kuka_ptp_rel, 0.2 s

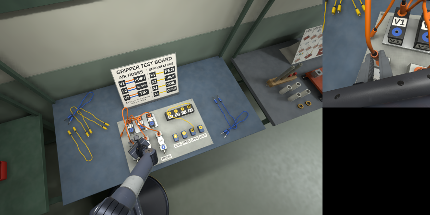R joints 47 23 110 58 53 -117, 428 -174 110, 61 35 -71, 50 -87 0, 13. Torso joints 438. Base. Camera 210 -249 1086, 35 -16 -92, -34 -94 3

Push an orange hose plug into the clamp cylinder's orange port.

PTP_REL {A1 0.04, A2 0.59, A3 0.36, A4 0.60, A5 -0.47, A6 -1.03}
GRIP(0.0)
